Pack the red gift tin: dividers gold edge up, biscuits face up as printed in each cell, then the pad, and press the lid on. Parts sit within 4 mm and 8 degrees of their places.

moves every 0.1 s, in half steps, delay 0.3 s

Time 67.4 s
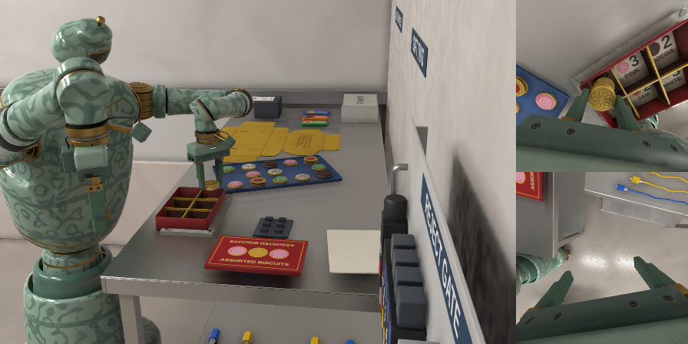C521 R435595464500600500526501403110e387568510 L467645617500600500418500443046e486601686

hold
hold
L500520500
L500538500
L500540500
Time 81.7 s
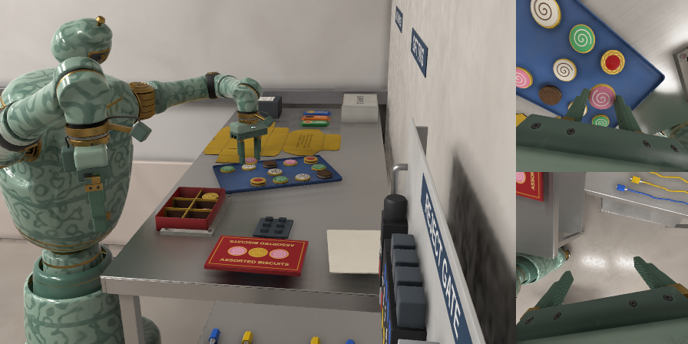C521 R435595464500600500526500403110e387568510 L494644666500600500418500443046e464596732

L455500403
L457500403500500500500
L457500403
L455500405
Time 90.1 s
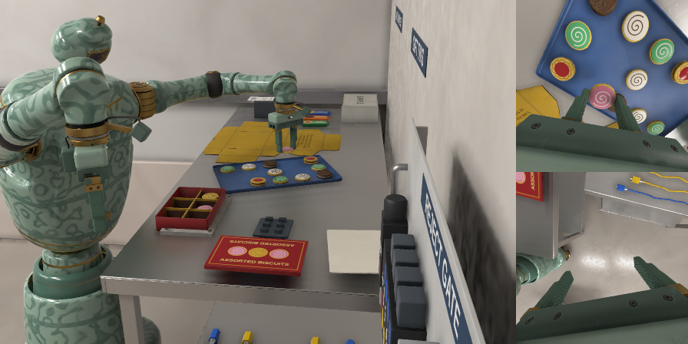C521 R435595464500600500526500403110e387568510 L523644692501600499418500443046e463595733

L437500407500500502500e528498469
L440500409
L440500409
L438500409
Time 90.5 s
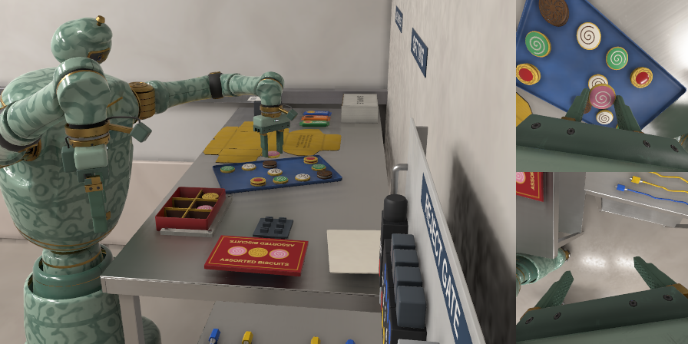C521 R435595464500600500526501403110e387568510 L511642673501600500418500443046e466596730

L440500409
L440502409
L440500409500500500500
L440500409
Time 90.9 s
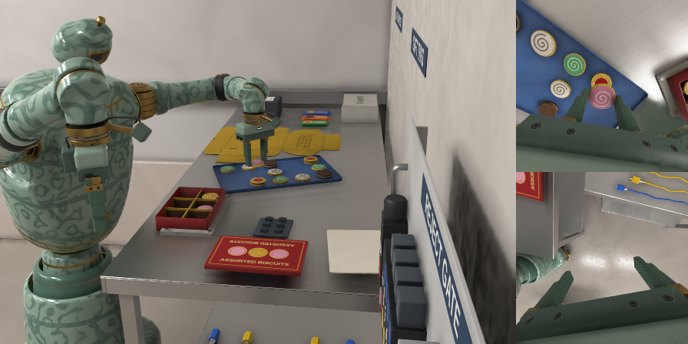C521 R435595464500600500526501403110e387568510 L500643655500600500418500443046e474596721

L442500408
L442500408
L442500408
L440502409
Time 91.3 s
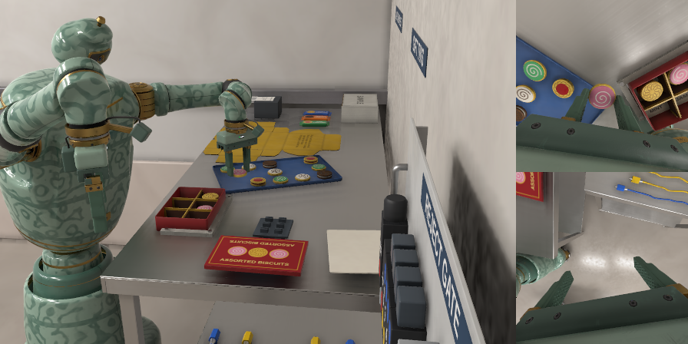C521 R435595464500600500526500403110e387568510 L485643633501600500418501443046e482597705

L442506410500500500500
L448510421
L461510441
L476508464
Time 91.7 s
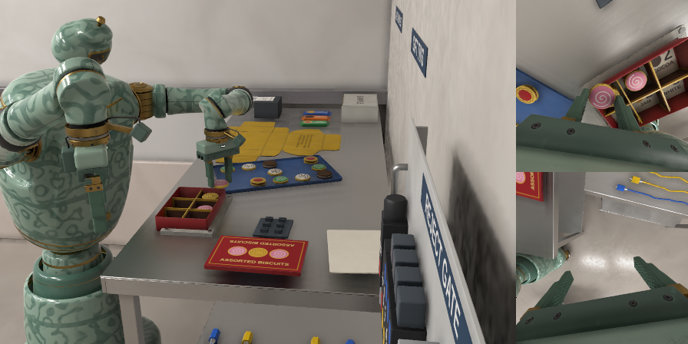C521 R435595464500600500526500403110e387568510 L473643613500600500418500443046e487599684

L488506484
L497504497
hold
L500500502
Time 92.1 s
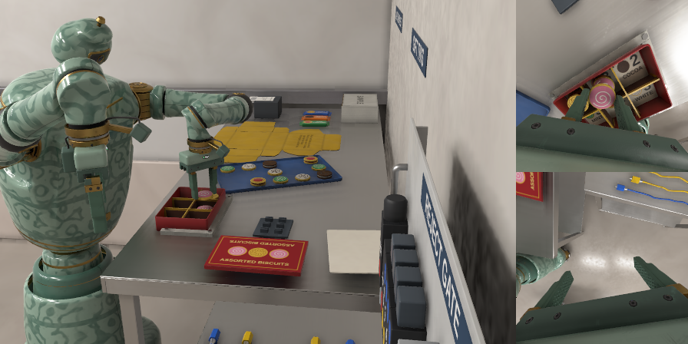C521 R435595464500600500526501403110e387568510 L464645600500600500418500443046e486601668

hold
hold
L500514502
L500530502
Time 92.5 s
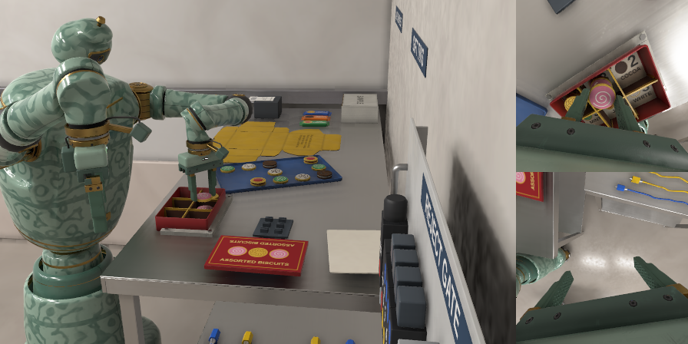C521 R435595464500600501526501403110e387568510 L464646599500600500418500443046e486601668

L500532502
L498524500
L498514500
hold
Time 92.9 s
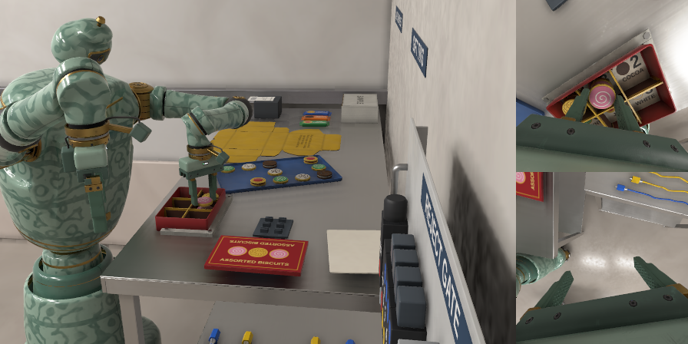C521 R435595464500600501526501403110e387568510 L464650600500600500418500443046e486603668

hold
hold
L498498500500500500504
hold
hold
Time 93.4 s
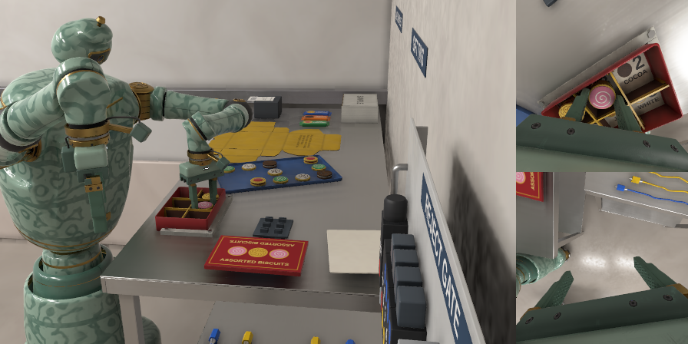C521 R435595464500600501526501403110e387568510 L464653600500600500418500443046e486605668

hold
L500488500
L500470502
L508458519
L523456550
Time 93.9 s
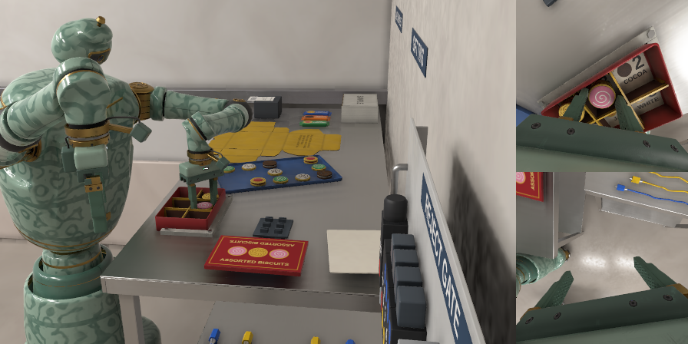C521 R435595464500600501526501403110e387568510 L464653600500600500418500443050e486605668

L536466580e502484585
L543482595
L544496599
L543500597
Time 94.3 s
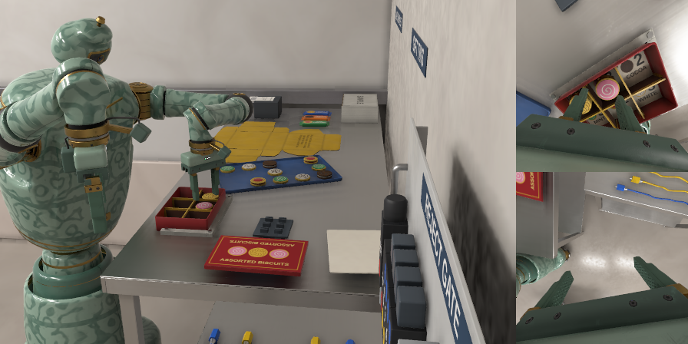C521 R435595464500600501526501403110e387568510 L466645604500600500418500443050e487601673

L546500599
L546500599500500500500
L545500597
L545500597
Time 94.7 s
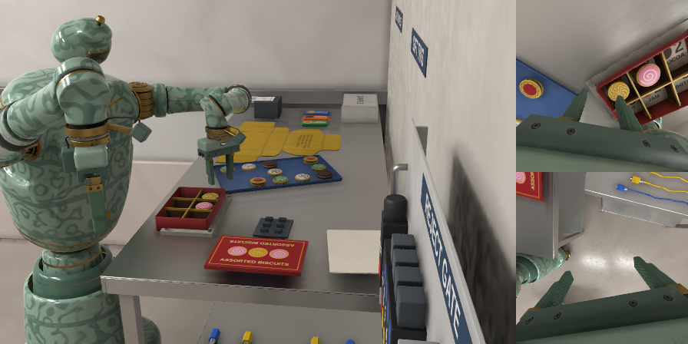C521 R435595464500600501526501403110e387568510 L476643624500600499418500443050e485599696

L545500597
L545500597500500500500
L545500597
L545500597
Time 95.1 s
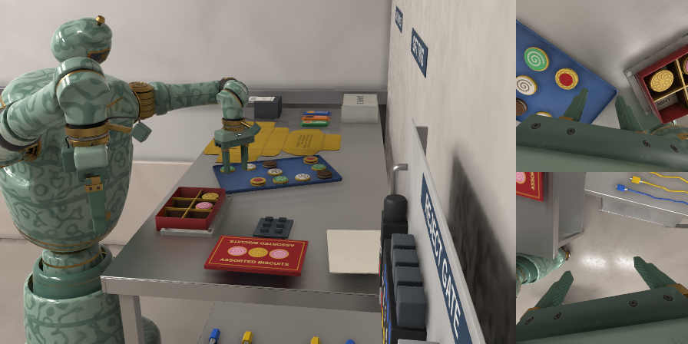C521 R435595464500600501526501403110e387568510 L486643645500600499418500443050e476597717

L547500596
L547500596
L545510597
L544522593
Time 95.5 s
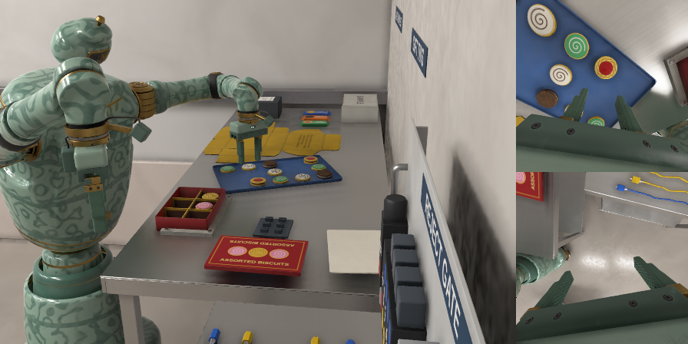C521 R435595464500600501526501403110e387568510 L496644666500600499418499443050e465595732

L537528578
L528528555
L517522533500500498500
L507512515
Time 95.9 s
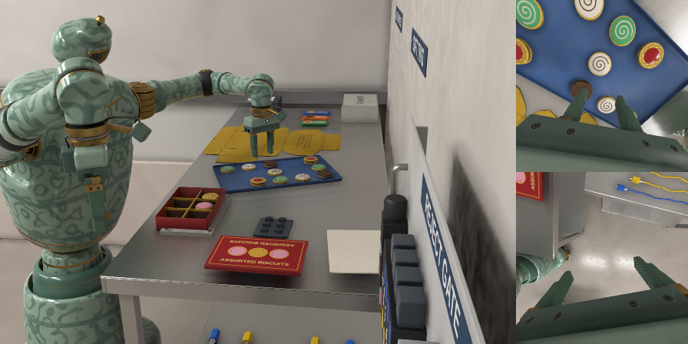C521 R435595464500600501526501403110e387568510 L506646687500600500418500443050e456595740

L500504502
hold
L498500498
hold
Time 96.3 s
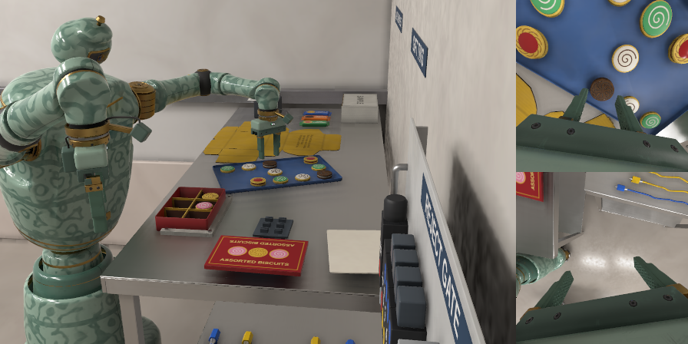C521 R435595464500600501526501403110e387568510 L510651695500600500418500443050e454595741

hold
L500512500500500500504
L502524500
L502530498
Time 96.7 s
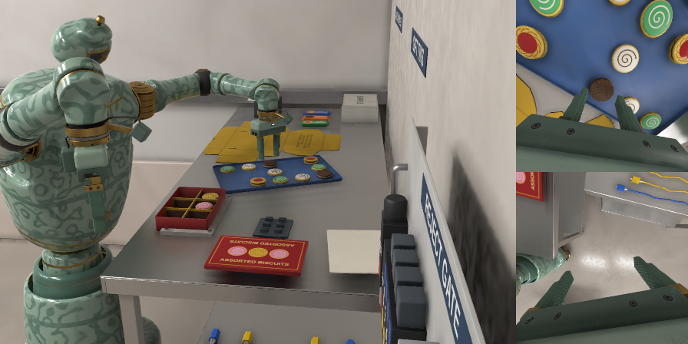C521 R435595464500600500526501403110e387568510 L510651695500600500418500443050e454595741

L500524498
L498514500
hold
hold
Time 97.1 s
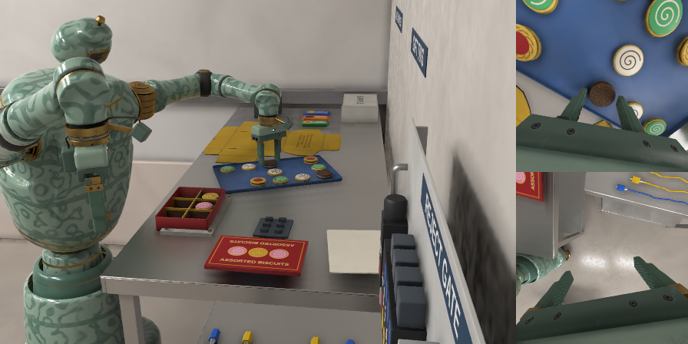C521 R435595464500600500526501403110e387568510 L510656695500600500418500443054e454595741

L500498500
L500498500500500500497
hold
L498500500500500500497
hold
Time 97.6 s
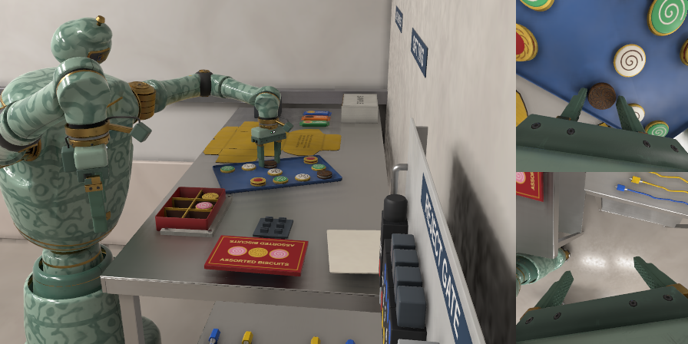C521 R435595464500600500526501403110e387568510 L510657695500600500418500443054e454595741

L498498500500500500497
L500498500
L500494500
L500474500500500500497
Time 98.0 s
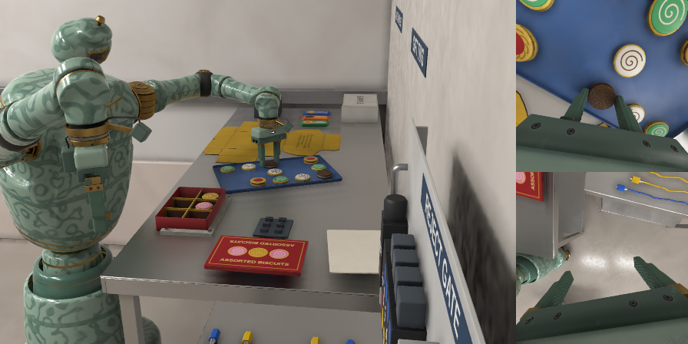C521 R435595464500600500526501403110e387568510 L510657695500600500418500443048e454595741

L497450497
L490432480
L479428458
L469448433
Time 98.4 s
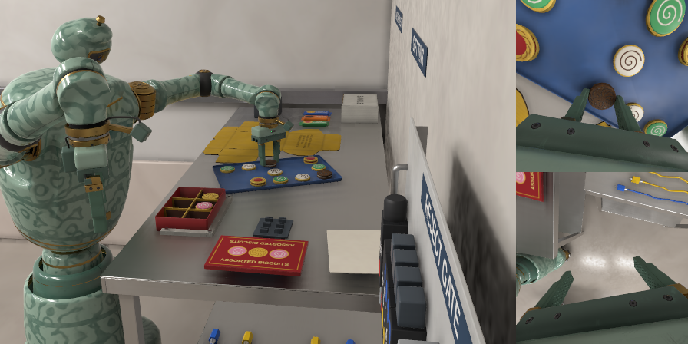C521 R435595464500600500526501403110e387568510 L510655695500600500418500443046e454595741

L461476414
L458494407
L456498407e543502460
L456498407e547500451
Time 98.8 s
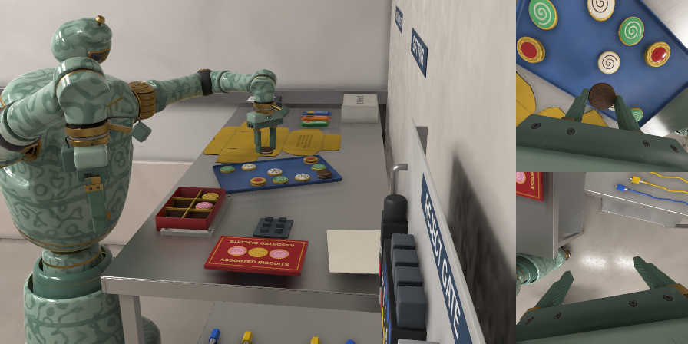C521 R435595464500600500526500403110e387568510 L506642686500600500418500443046e457594739

L457498405500500500500e550504446
L457500405e552508438
L457502405e551508432
L457500405
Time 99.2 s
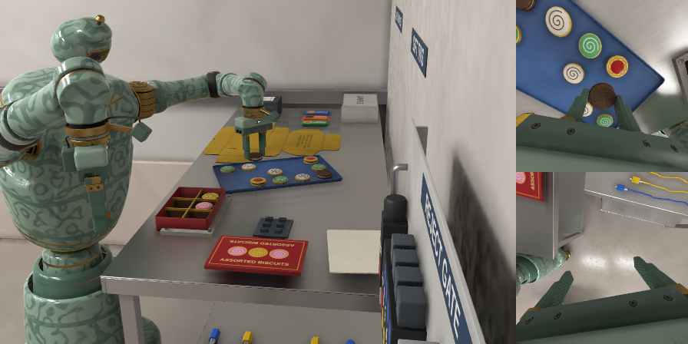C521 R435595464500600500526500403110e387567510 L497641666500600500418500443046e465595731

L458498407
L458498407500500500500
L457500405
L459500404
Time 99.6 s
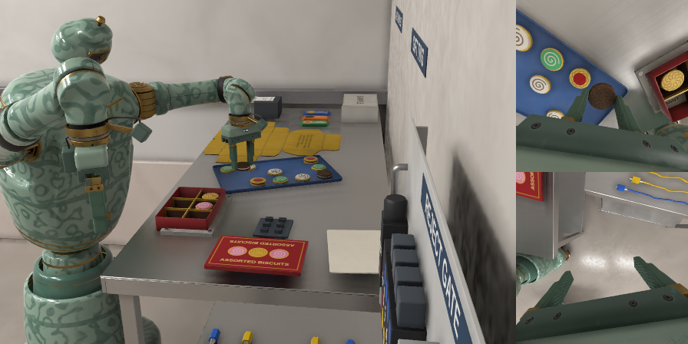C521 R435595464500600500526500403110e387568510 L488642645501600500418500443046e477597716

L458500407
L458498407
L457498405
L459500404
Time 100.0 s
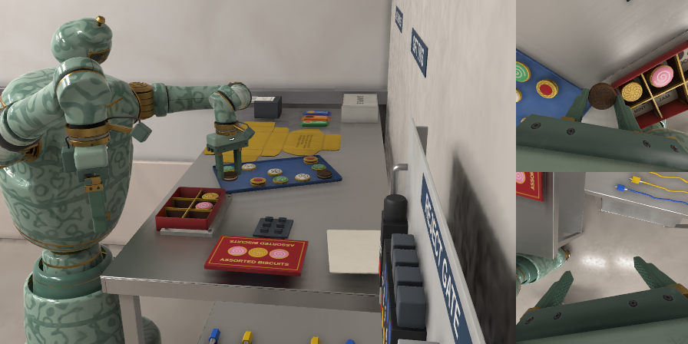C521 R435595464500600500526500403110e387568510 L479642625500600500418500443046e485598696

L460502406
L460504406
L462508410
L468510429
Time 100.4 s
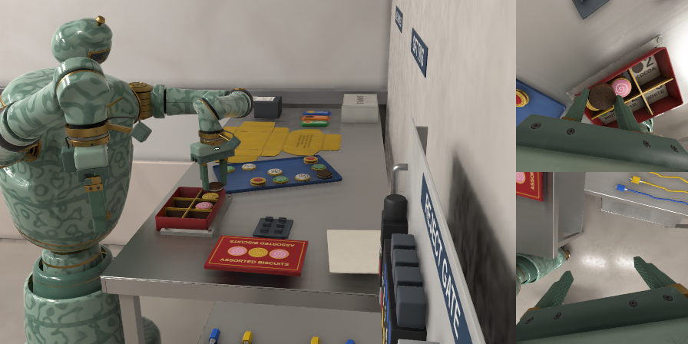C521 R435595464500600500526500403110e387568510 L470642604500600500418500443046e487599674

L477508452e483512448
L491506475
L496506493
L500504500
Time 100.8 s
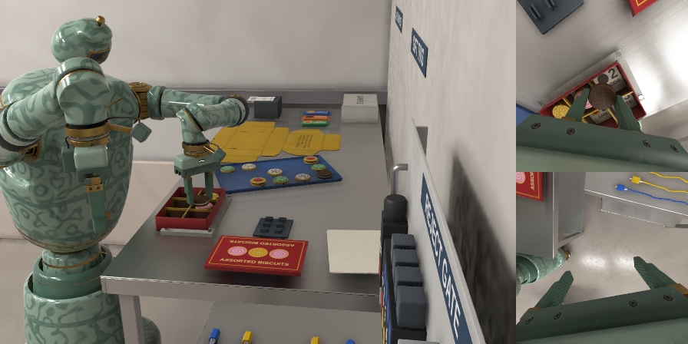C521 R435595464500600500526501403110e387568510 L462643586500600500418500443046e483599654

hold
hold
hold
L500514500
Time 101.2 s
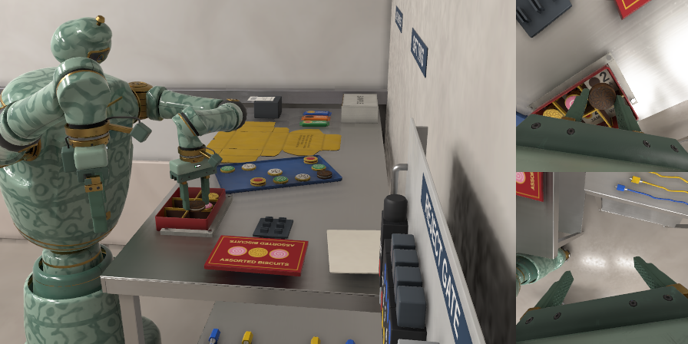C521 R435595464500600500526501403110e387568510 L460645583500600500418500443046e482601651

L502532500
L502542500
L500544500
L498536500
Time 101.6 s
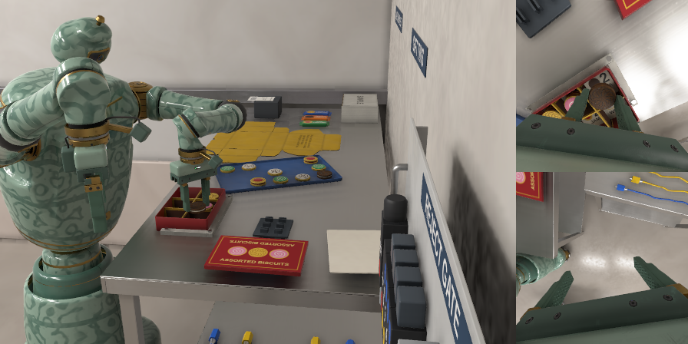C521 R435595464500600501526501403110e387568510 L461647582500600499418500443046e482602651

L498526502
L500512502
hold
hold
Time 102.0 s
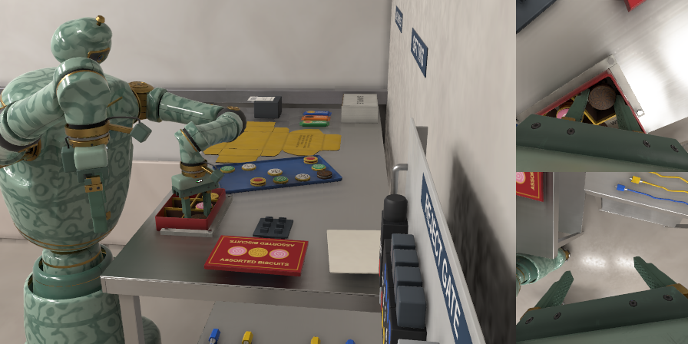C521 R435595464500600501526501403110e387568510 L461655582500600500418500443046e482607652

L498498500
L498498500500500500504
hold
hold
hold
